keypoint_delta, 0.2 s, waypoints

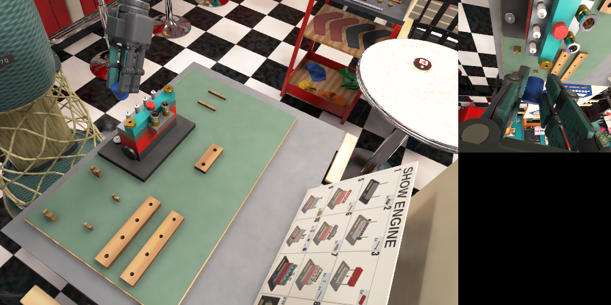R -190 475 532, -16 82 -55, 82 -20 -53, 26. Base. Camera 724, 8 80 60, 100 -10 0

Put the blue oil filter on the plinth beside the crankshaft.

R472536531500471463462488496 B500500500
